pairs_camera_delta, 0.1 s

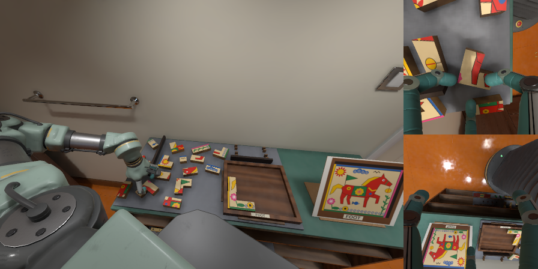R 454 287 160, 0 74 67, -85 -35 39, 142, tips 0 -82 147, 71 41 147, -71 41 147. L -249 211 647, 0 74 67, 20 66 -72, 49, tips 0 33 133, 28 -16 133, -28 -16 133. Base. Camera 1418, 0 -74 -67

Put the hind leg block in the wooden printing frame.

R: position x=+0 y=+0 z=+0 | L: position x=+2 y=+16 z=+16 rotation rx=+0.2 ry=+0.2 rz=+0.1 grip=-1 thumb thumb_x=+0 thumb_y=+0 thumb_z=+0 index index_x=+0 index_y=+0 index_z=+0 middle middle_x=+0 middle_y=+0 middle_z=+0 | base forward=+0 left=+0 turn_left=+0.0
